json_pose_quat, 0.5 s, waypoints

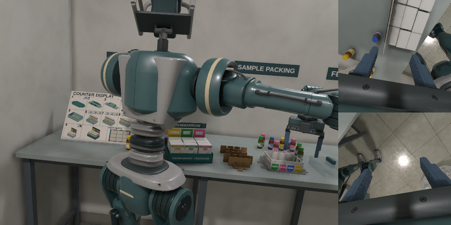R 318 -451 195, -1 0 -100, 0 -100 0, 90. L 348 99 270, 2 2 -100, -74 -68 -3, 60. Base. Camera -642 -494 482, 81 54 -21, 57 -82 7
{"right": {"position": [0.318, -0.451, 0.195], "rotation": [0.001, -1.000, 0.000, 0.003], "gripper": 0.090}, "left": {"position": [0.348, 0.099, 0.270], "rotation": [0.014, -0.916, 0.402, -0.004], "gripper": 0.060}, "base": [0.000, 0.000, 0.000]}

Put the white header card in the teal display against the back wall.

{"done": true}
